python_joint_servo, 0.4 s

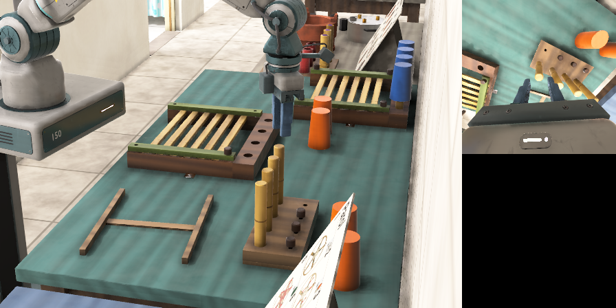R joints 4 48 6 68 -5 64 -40, 698 -5 980, 0 0 -100, 68 -73 0, 36. Torso joints 542. Base. Camera 1252 -1343 1542, -41 82 -40, 89 45 0
arm.servo_j([0.067, 0.835, 0.111, 1.191, -0.095, 1.121, -0.698])
arm.gripper.move(0.036)
torso.move(0.542)
base.move(0.000, 0.000, 0.000)

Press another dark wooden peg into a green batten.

arm.servo_j([0.105, 1.105, 0.103, 0.824, -0.103, 1.211, -0.768])
